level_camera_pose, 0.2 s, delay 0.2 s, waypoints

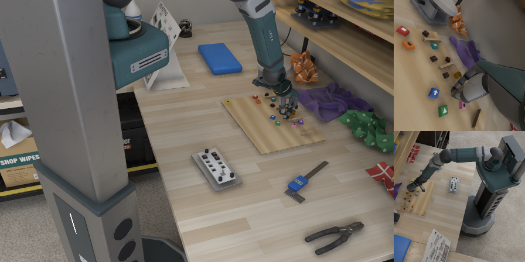R 356 729 1106, 7 99 -8, 77 0 63, 0, tips 16 36 124, 16 58 125, 7 44 71. Base. Camera 761, 1 59 81, 100 -2 0
R589682526507599492577500563000t500500500i500500500m500500500 B500500500

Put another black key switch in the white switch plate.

R579675518506600492578500563000t501510497i501491497m500500496
